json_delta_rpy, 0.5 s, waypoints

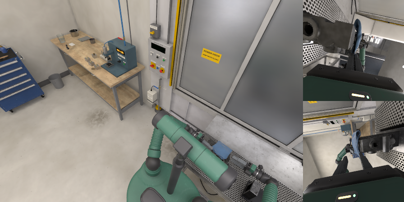R 535 -226 265, 1 99 -11, 7 -11 -99, 44. L 510 -53 244, 0 -99 -12, 0 -12 99, 2. Base. Camera -260 -112 1442, 50 48 -72, 69 -72 -1

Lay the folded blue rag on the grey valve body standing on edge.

{"right": {"position": {"x": -57.2, "y": 46.9, "z": -38.0}, "rotation": {"roll": 1.9, "pitch": 3.9, "yaw": -0.1}}, "left": {"position": {"x": 0.2, "y": 0.0, "z": -0.1}, "rotation": {"roll": 0.0, "pitch": -0.1, "yaw": 0.1}, "grip": 0.00}, "base": {"forward": 0.0, "left": -0.2, "turn_left": 0.0}}
